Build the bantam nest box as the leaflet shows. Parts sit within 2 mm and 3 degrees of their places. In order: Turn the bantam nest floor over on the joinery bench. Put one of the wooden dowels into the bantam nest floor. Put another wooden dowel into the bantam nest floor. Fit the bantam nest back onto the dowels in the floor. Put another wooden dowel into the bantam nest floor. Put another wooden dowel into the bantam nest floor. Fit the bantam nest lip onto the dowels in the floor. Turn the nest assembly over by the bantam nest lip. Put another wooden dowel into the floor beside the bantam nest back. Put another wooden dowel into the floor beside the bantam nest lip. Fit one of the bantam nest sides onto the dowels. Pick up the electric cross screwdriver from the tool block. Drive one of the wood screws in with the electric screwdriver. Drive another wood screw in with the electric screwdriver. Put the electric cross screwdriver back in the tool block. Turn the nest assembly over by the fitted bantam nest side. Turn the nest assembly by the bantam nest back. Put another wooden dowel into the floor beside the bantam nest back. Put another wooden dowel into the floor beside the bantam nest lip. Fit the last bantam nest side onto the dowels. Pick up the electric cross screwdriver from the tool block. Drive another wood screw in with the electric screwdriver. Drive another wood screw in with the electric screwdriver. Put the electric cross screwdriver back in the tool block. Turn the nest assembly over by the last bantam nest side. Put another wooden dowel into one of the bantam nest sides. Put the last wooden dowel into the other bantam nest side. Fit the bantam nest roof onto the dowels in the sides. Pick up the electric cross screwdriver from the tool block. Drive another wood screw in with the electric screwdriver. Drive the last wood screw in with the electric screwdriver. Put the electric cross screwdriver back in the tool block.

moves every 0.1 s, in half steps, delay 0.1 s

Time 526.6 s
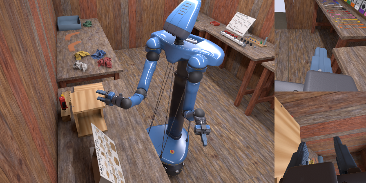C536 R434721542409501542500400501050e514753586 L614755459499527404400500501000e614792576

hold
hold
hold
hold
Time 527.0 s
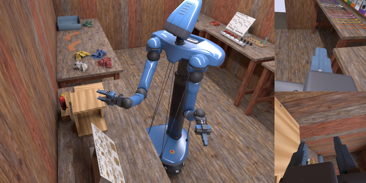C536 R435721542409500542500400501050e514753586 L614755459499527404400500501000e614792576

R503522495
R507548488498498499500
R508568484497498498500
R506578483497498498500
